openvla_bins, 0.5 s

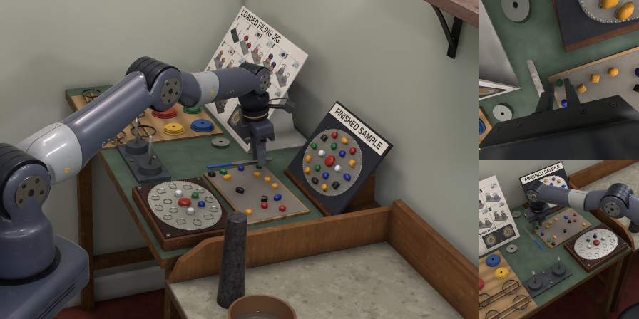R 49 -3 2014, 8 85 53, 39 46 -80, 23. Camera 972, 7 -88 -47

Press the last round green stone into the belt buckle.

127 134 131 128 128 128 54
